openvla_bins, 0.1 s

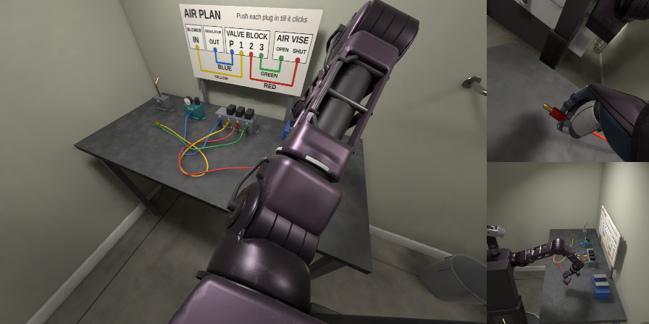R 184 28 579, 12 69 71, -46 68 -58, 9, tips 13 27 105, 20 50 105, 6 46 105, -9 36 47, -18 35 43. Base. Head -71 48. Camera 533, 0 -67 -74

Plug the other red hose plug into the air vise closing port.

130 128 129 129 118 117 0 128 128 128 128 128 128 128 128 128 128 128 128 128 128 128 128 128 128 128 128
